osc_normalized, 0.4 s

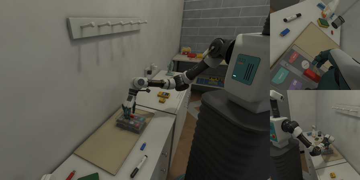R 463 -365 914, 2 -2 -100, 69 73 0, 60, tips 15 9 124, 24 84 125, 7 84 125, -10 42 64, -22 39 57. Base. Camera 630 383 1487, -23 -86 -45, -96 27 -3

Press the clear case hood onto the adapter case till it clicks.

[-0.006, 0.009, 0.139, 0.000, 0.000, 0.000, -0.24, 0.000, 0.000, 0.000, 0.000, 0.000, 0.000, 0.000, 0.000, 0.000, 0.000, -0.006, 0.004, -0.001, -0.001, 0.014, 0.000, 0.000, 0.000]
